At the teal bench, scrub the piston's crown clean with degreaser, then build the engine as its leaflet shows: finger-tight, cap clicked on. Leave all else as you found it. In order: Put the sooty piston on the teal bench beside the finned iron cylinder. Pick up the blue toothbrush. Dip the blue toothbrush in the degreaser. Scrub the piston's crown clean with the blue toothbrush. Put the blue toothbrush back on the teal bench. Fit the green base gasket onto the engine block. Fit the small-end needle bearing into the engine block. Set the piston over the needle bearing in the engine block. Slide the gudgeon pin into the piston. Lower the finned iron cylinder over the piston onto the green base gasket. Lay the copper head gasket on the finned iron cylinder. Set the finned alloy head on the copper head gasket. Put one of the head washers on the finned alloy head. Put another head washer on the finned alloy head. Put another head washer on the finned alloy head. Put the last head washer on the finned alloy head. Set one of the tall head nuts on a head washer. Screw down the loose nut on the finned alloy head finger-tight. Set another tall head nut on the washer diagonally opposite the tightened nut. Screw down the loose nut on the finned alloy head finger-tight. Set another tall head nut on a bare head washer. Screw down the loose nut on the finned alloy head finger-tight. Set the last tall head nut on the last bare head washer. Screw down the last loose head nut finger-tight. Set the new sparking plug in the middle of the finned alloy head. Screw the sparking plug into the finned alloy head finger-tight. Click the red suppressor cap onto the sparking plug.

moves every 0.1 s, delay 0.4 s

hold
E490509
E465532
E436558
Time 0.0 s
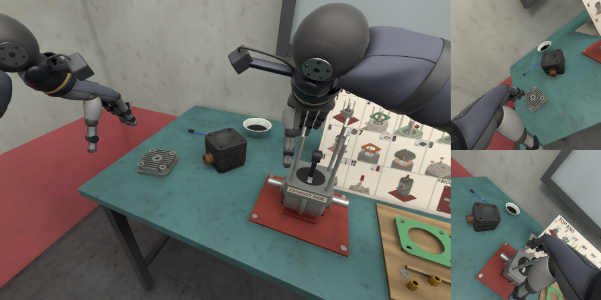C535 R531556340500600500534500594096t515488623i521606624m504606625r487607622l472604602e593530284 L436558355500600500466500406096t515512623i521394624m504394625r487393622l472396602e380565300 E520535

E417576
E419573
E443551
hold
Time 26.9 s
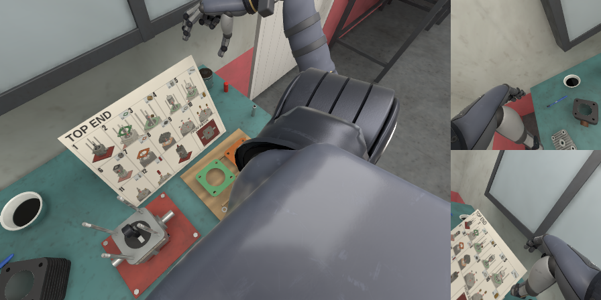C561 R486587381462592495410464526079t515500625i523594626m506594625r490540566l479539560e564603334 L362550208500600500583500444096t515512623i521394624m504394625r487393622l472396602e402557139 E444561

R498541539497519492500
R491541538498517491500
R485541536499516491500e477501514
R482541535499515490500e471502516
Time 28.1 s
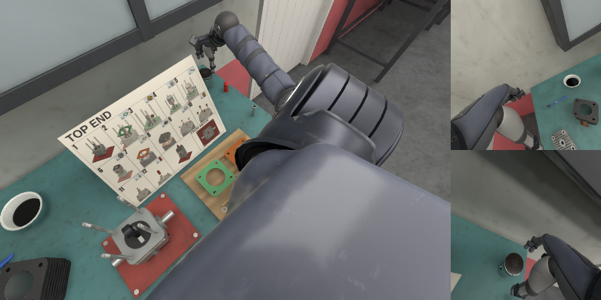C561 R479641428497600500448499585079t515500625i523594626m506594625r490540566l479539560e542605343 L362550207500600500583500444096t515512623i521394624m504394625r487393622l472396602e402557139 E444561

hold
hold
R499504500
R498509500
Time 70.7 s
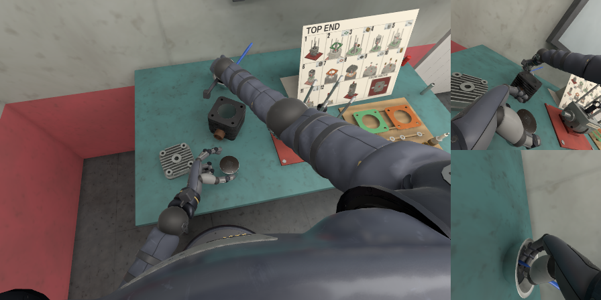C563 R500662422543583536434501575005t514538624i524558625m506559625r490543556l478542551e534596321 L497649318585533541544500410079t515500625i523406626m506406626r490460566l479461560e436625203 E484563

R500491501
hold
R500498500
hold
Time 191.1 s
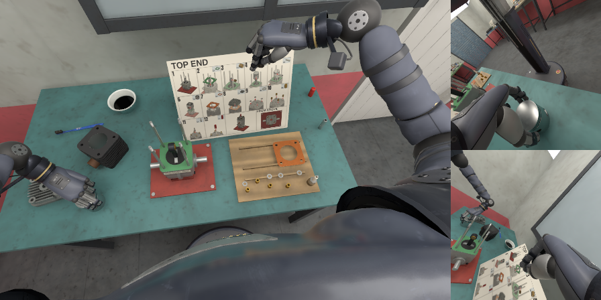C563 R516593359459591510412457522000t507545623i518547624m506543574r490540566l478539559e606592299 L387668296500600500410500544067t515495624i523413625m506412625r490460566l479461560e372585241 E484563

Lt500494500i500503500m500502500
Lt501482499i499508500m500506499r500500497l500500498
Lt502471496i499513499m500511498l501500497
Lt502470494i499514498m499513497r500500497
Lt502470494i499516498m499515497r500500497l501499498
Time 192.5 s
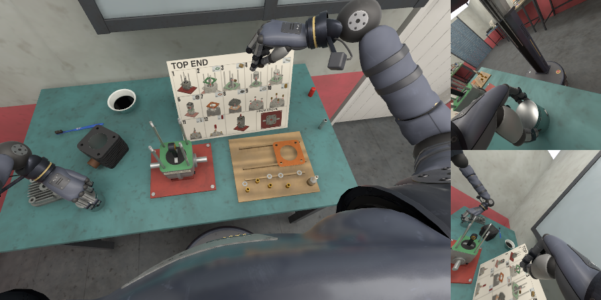C563 R516593359459591510412458522000t507545623i518547624m506543574r490540566l478539559e606592299 L387668296500600500410500544055t515488624i524419625m506418625r491460559l479460554e372585241 E484563

hold
Lr500498499
hold
hold
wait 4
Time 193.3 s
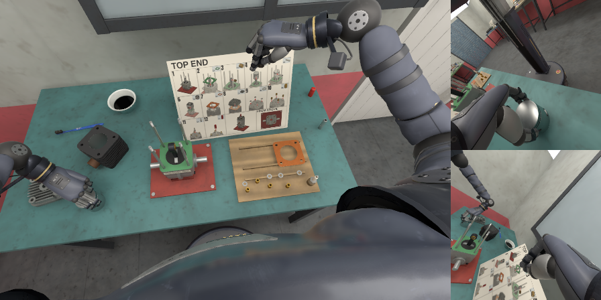C563 R516593359459591510412457522000t507545623i518547624m506543574r490540566l478539559e606592299 L387668296500600500410500544055t515488624i524419625m506418625r490457556l478458551e372585241 E484563

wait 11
L500498500
L500495500
L500490500
L501486500
L504481501
L508477503500498500500
L515470506500496500500
L522464509499494500500
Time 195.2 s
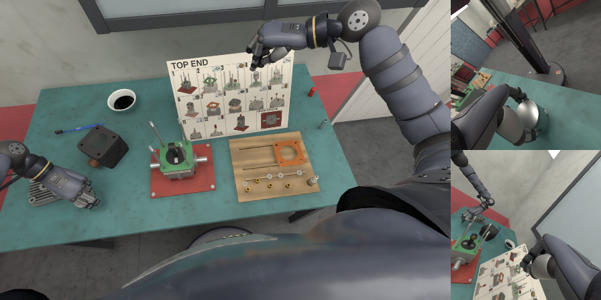C563 R516593359459591510412458522000t507545623i518547624m506543574r490540566l478539559e606592299 L387665296500600500410500544055t515488624i524419625m506418625r490457556l478458551e371584240 E484563

L528459512500492500500e494487500
L532456514500491499500e495487502
L534455514500491499500
L534454515500491500500m501514497
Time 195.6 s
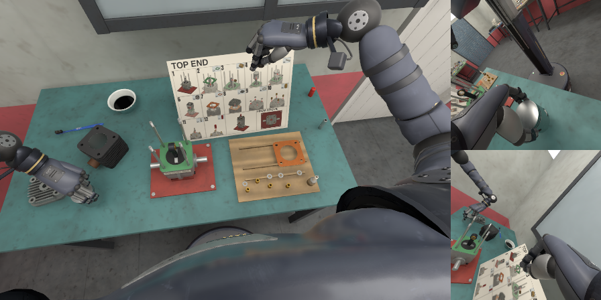C563 R516593359459591510412458522000t507545623i518547624m506543574r490540566l478539559e606592299 L392654298500600500409500541055t515488624i524419625m506418625r490457556l478458551e369581238 E484563

L534455515500491500500
L535455515500491499500
L535456514500491499500
L535456515500491500500
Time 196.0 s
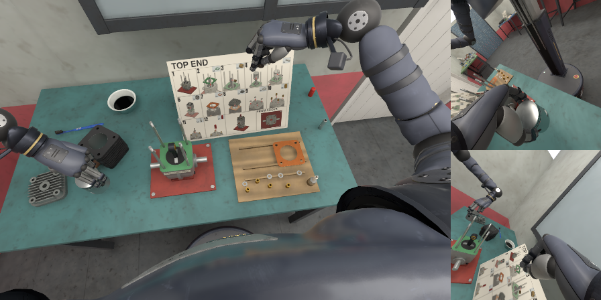C563 R516593359459591510412458522000t507545623i518547624m506543574r490540566l478539559e606592299 L405636303500600500404500529055t515488624i524419625m506418625r490457556l478458551e367576239 E484563

L535456515500491500500
L536457515500491499500e505492526
L537461515500491499500
L539468516500491500500
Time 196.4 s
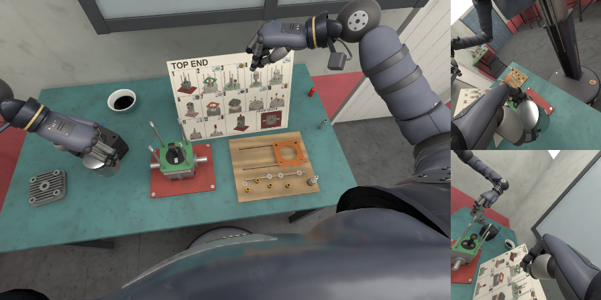C563 R516593359459591510412458522000t507545623i518547624m506543574r490540566l478539559e606592299 L420617310500600500401500516055t515488624i524419625m507418625r490457556l478458551e367574244 E484563

L542481518500491500500
L545495519500491500500
L543507518500492500500
L536515515500493500500
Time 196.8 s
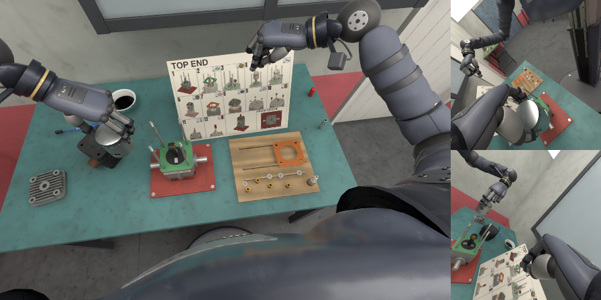C563 R516593359459591510412458522000t507545623i518547624m506543574r490540566l478539559e606592299 L436600316500600500400500503055t515488624i524419625m507418625r490457556l478458551e370571255 E484563

L524521509501495499500
L512525504
L503528501
L500528500500500500500
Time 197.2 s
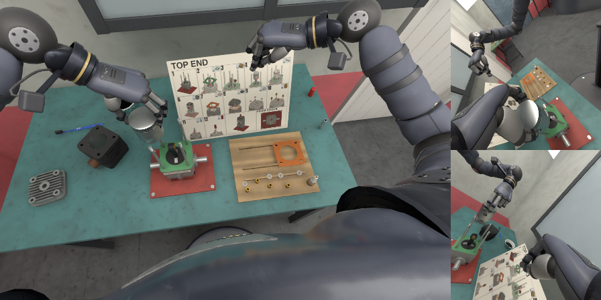C563 R516593359459591510412458522000t507545623i518547624m506543574r490540566l478539559e606592299 L454599324499600499400499490055t515488624i524419625m507418625r490457556l478458551e377573269 E484563

L500525500e500507495
L500521500
L500515499
L500509499
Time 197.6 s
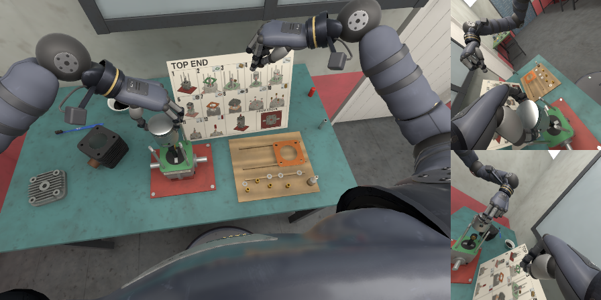C563 R516593359459591510412458522000t507545623i518547624m506543574r490540566l478539559e606592299 L459610326500600500401500487055t515488624i524419625m507418625r490457556l478458551e381578271 E484563

hold
hold
L500499500
hold
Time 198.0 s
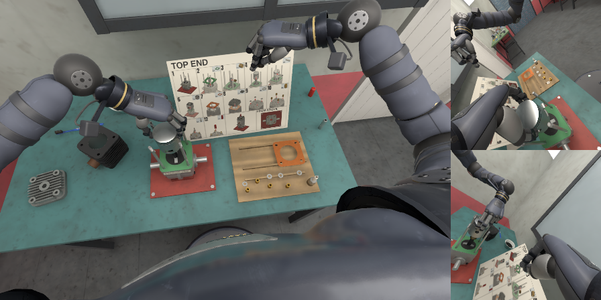C563 R516593359459591510412457522000t507545623i518547624m506543574r490540566l478539559e606592299 L459618326500600500401500487055t515488624i524419625m507418625r490457556l478458551e382581269 E484563

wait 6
Li497517497
hold
hold
hold
hold
hold
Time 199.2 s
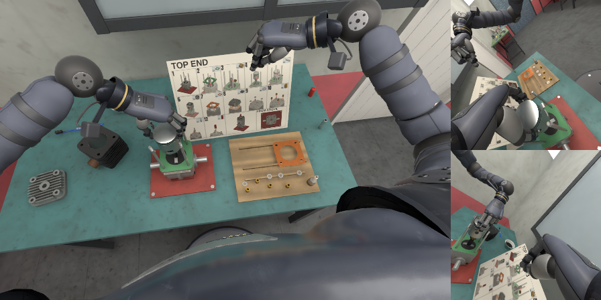C563 R516593359459591510412457522000t507545623i518547624m506543574r490540566l478539559e606592299 L459619326500600500401500487055t515488624i524419625m507418625r490457556l478458551e382582269 E484563

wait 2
L500501500
L500503501500499500500
L500507501
L500509500
L500511500
L500511500
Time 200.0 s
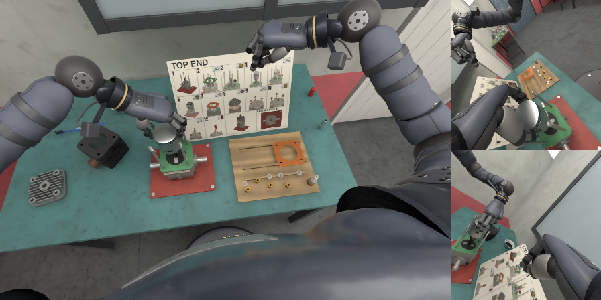C563 R516593359459591510412457522000t507545623i518547624m506543574r490540566l478539559e606592299 L459619326500600500401500487055t515489624i523419625m506418625r490457556l478458551e382582269 E484563

L500512500
L500511500
L500509500
L500507500
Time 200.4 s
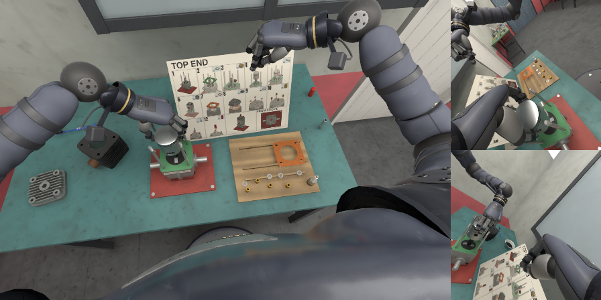C563 R516593359459591510412458522000t507545623i518547624m506543574r490540566l478539559e606592299 L459623327500600500401500486055t515489624i523419625m506418625r490457556l478458551e382583268 E484563

L500507499
L500507499
L500506500
L500504500
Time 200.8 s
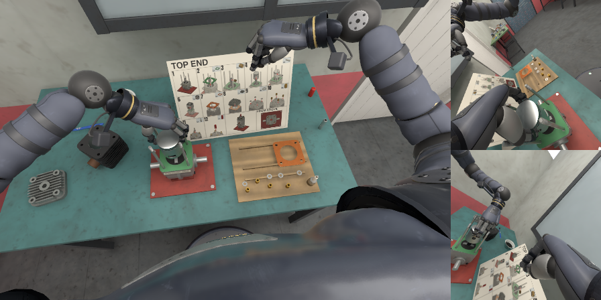C563 R516593359459591510412458522000t507545623i518547624m506543574r490540566l478539559e606592299 L459628327500600500401500486055t515489624i523419625m506418625r490457556l478458551e383585268 E484563

L500502500
hold
hold
hold
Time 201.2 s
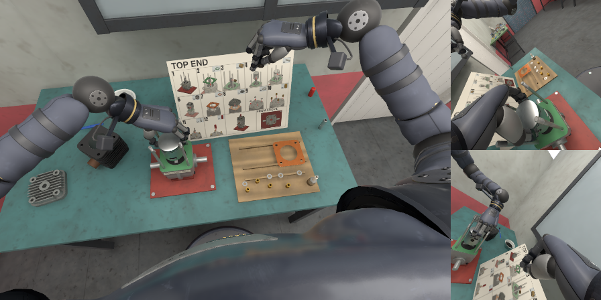C563 R516593359459591510412458522000t507545623i518547624m506543574r490540566l478539559e606592299 L459631327500600500401500486055t515489624i523419625m506418625r490457556l478458551e383587267 E484563

L500500500t501479497i499511499m500510498
Lt500494500i500503500m500503500
Lt500501500i500499500m500499500
Lt500502500i500498500m500498500
Lt500503500i499497500m500497500
Lt500504500i500496500m500496500
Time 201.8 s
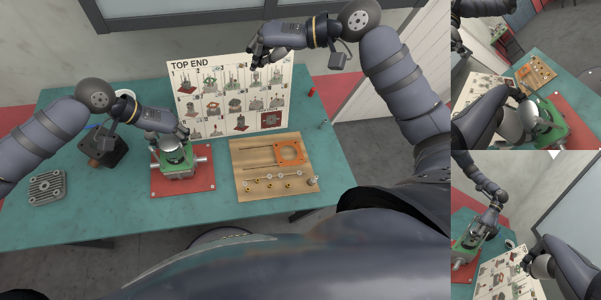C563 R516593359459591510412457522000t507545623i518547624m506543574r490540566l478539559e606592299 L459632327500600500401500486056t515489625i523418625m506418625r490457556l478458551e383587267 E484563

Lt500508500i500492500m500492500r500501502l500501501
Lt500505500i501494500m500494500r500502506l500502505
Lm500497500r500502504l500501504
Lr500503504l501501506
Lr500501505
Ll501501504
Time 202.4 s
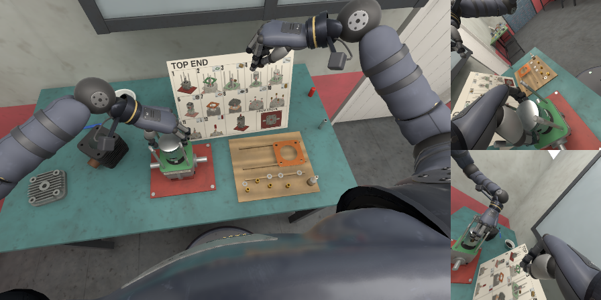C563 R516593359459591510412457522000t507545623i518547624m506543574r490540566l478539559e606592299 L459632327500600500401500486068t515495625i523412625m506412625r490457556l478459551e383587267 E484563

Lr500499503
hold
Lr500500501
hold
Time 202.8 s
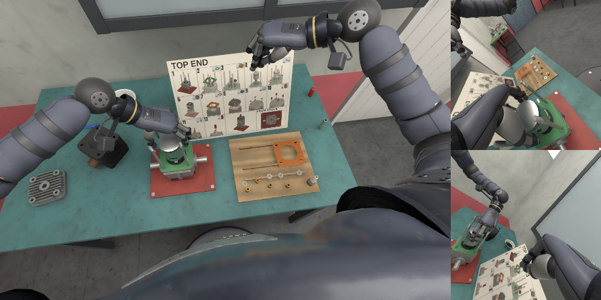C563 R516593359459591510412457522000t507545623i518547624m506543574r490540566l478539559e606592299 L459632327500600500401500486074t515498625i524409625m506409625r490461563l479461558e383587267 E484563

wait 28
Rt506498501i499504501
Rt505493502i499511503m500500503
Rt503482504i498526505m499502519
Rt505463504i500545503m499522541
Rt506459500i505543499m500548545
Rt504462496i505529497m501558529
Rt502475496i505519496m501541509
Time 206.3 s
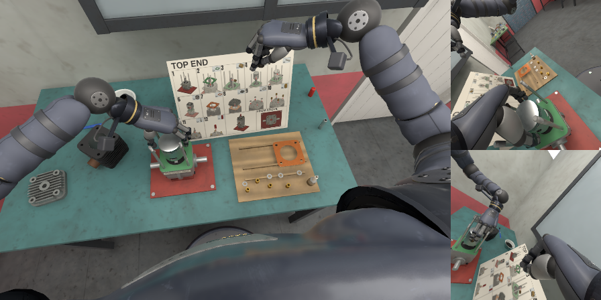C563 R516593359459591510412457522000t507545623i518547624m506543575r490540566l478539559e606592299 L459632327500600500401500486074t515498625i524409625m506409625r490460566l479461560e383587267 E484563

Ri503512497m501519500
hold
Rt500503501i501499500m500498500
R505504500500502500500t500512502i501488501m500489500 L500496500
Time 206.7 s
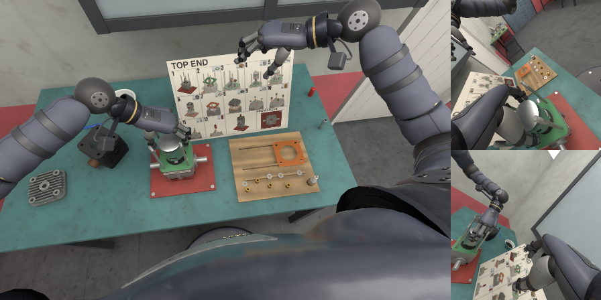C563 R516593359459591510412457522074t515501626i520594628m506587626r490540566l478539559e606592299 L459632327500600500401500486074t515498625i524409625m506409625r490460566l479461560e383587267 E484563

R511510501499505499500t500516501i500487500 L500490500
R522518503496510498500i500490500m500489500 L500481500
R532526505495515498500t500508499i500490499m500489499e517499473 L500474499
R539532506494518497500t500511500i500488500m500489500 L500469499
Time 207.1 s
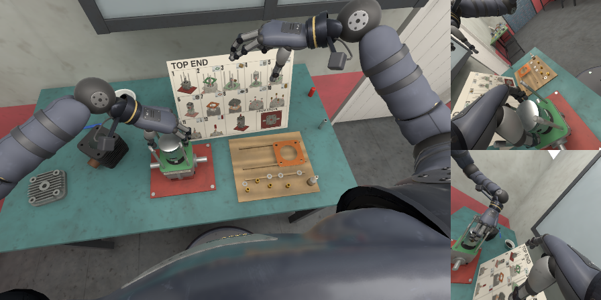C563 R516593359459591510412457522096t515489623i523604625m506605626r490540566l478539559e606592299 L459632327500600500401500486074t515498625i524409625m506409625r490460566l479461560e383587267 E484563

R542534506494519497500t500514500i500488500m500488500 L499468498500500499500
R542535507494519496500t500512500i500488500m500488500 L493473491501498495500
R542535507494519496500t500509500i500489500m500488500 L485479479502497490500
R541534506494518495500t500508500i500495500m500493500 L475488464503495482500
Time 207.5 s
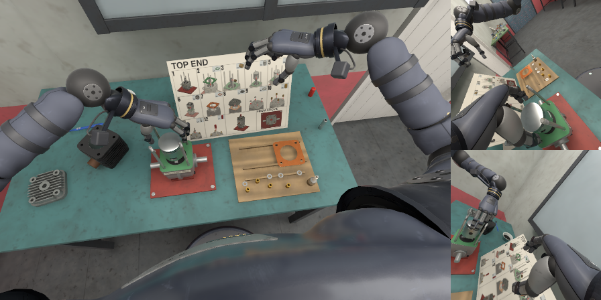C563 R525601361462592511415461536069t515505624i524588625m506590625r490540566l478539559e612592291 L459624327500600500401500486074t515498625i524409625m506409625r490460566l479461560e382584268 E484563

R541534506494518495500t500502500i500496500m500495500 L467494453504493477500
R541534506494518495500t500503500m500496500 L467498452505493477500e472482412
R542535506494519494500t501506499i500496500m500496499r500500499 L473499460504494480500
R543536507494519494500t500502500i500499500m500499500r500501500 L485500478502496488500
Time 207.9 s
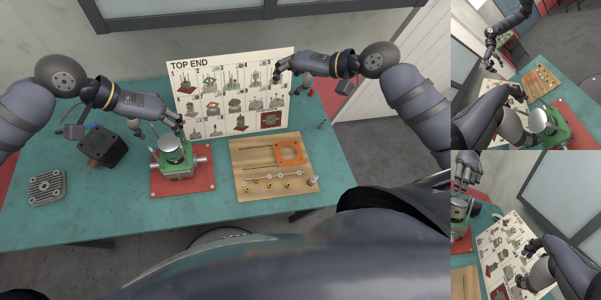C563 R543616364470595512428469562038t515520624i524572625m506575625r490540566l478539559e618590278 L456613322507600502402507484074t515498625i524409625m506409625r490460566l479461560e377581262 E484563

R543536508494518494500i500501500 L495501494
R543536509494518494500 L500501501500500499500
R541536509495517493500i500501500
R540535508495517492500r500499500 L499501499
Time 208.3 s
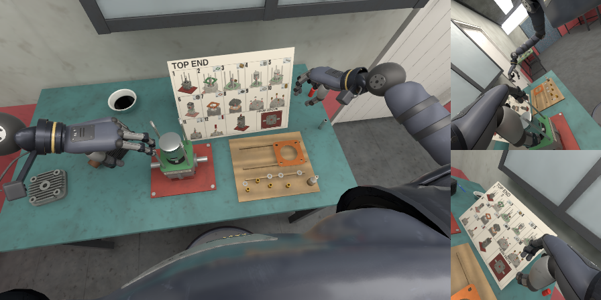C563 R562631367480597510446480582028t515525624i524568625m506568625r490540566l478539559e620590272 L445610305537592510411539477074t515498625i524409625m506409625r490460566l479461560e366575229 E484563

R539533507495516492500
R530530505496512494500
R519525504498508496500
R509515502499504498500
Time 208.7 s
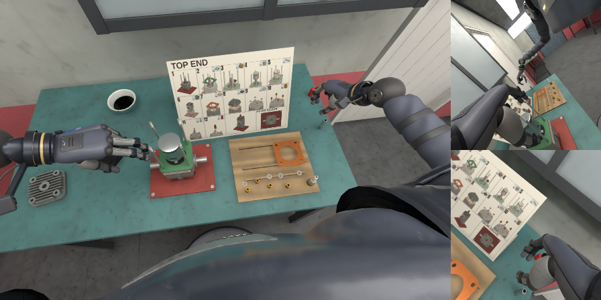C563 R581646369490599506468492594028t515525624i524569625m506569625r490541566l478539559e618593269 L443610302541591512413542475074t515498625i524409625m506409625r490460566l479461560e365573224 E484563

hold
R500500500
hold
hold
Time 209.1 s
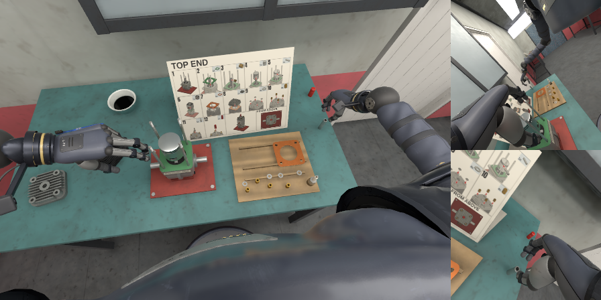C563 R594659372499600501485499599028t515525624i524569625m506569625r490540566l478539559e614598271 L443611302541591512413542476074t515498625i524409625m506409625r490460566l479461560e365573225 E484563

R499506500
R498512499
R499517499
R500518500
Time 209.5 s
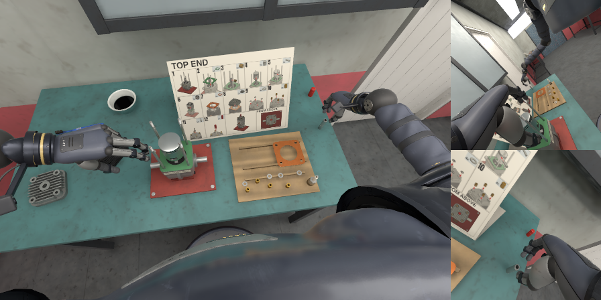C563 R595661372500600500486500599028t515525624i524569625m506569625r490540566l478539559e614598271 L443611302541591512413542476074t515498625i524409625m506409625r490460566l479461560e365573225 E484563

R500514500
R500509500
hold
hold
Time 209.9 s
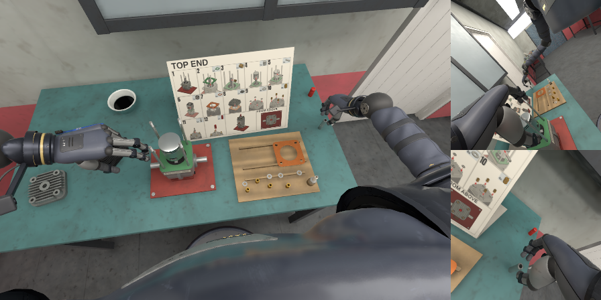C563 R595665372500600500486500599028t515525624i524569625m506569625r490540566l478539559e612600271 L443611302541591512413542476074t515498625i524409625m506409625r490460566l479461560e365573225 E484563

hold
hold
hold
hold
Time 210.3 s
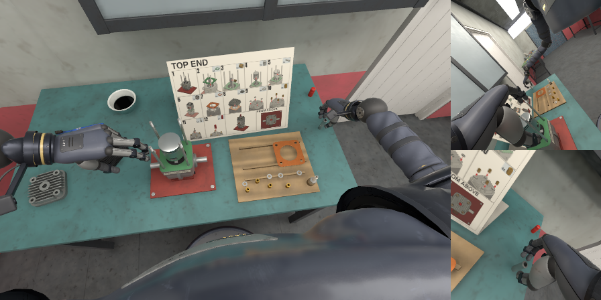C563 R595669372500600500486500599028t515525624i524569625m506569625r490540566l478539559e611602272 L443611302541591512413542476074t515498625i524409625m506409625r490460566l479461560e365573225 E484563

R501500499
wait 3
Rt500505500i500495500m500495500
hold
Rt500505500i500495500m500495500
Rt500505500i500495500m500495500
Rt500505500i500495500m500495500
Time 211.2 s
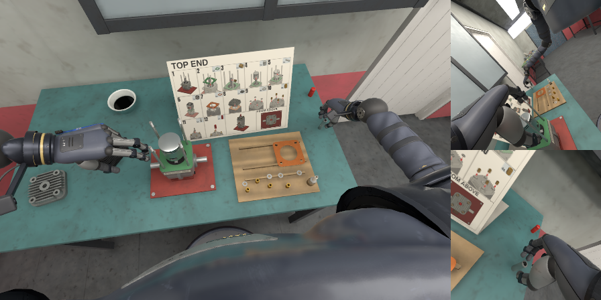C563 R595669372500600500486500599028t515525624i524569625m506569625r490540566l478539559e611602272 L443611302541591512413542476074t515498625i524409625m506409625r490460566l479461560e365573225 E484563

Rt500505500i500495500m500495500
Rt500505500i500494500m500495500
Rt500500499i500494500m500494500
Rt500504498i500498499m500498499
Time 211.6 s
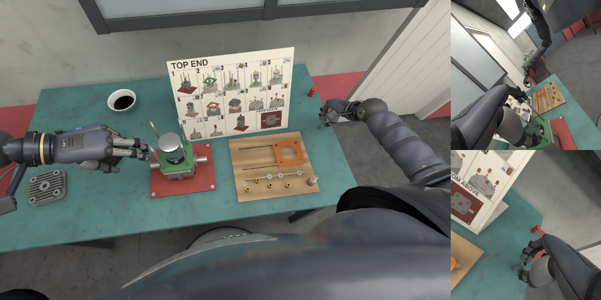C563 R595669372500600500486500599016t515531625i524562626m506562625r490540566l478539559e611602272 L443611302541591512413542476074t515498625i524409625m506409625r490460566l479461560e365573225 E484563

R500500500t501510497i499498498m500498498r500501498l501500499
Rt502515495i499498498m500497497r500500497l501500497
Rt501513496i499496498r500500497
Rt501511497i499494498m499494497r500500497l501500497
